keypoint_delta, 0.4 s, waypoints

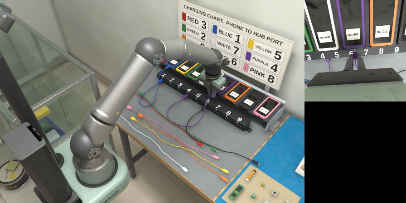R 216 958 983, 7 100 6, 70 0 -72, 11. Base. Camera 1879, -5 71 70, 100 7 0

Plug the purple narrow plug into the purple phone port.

R506501504507500491491500507
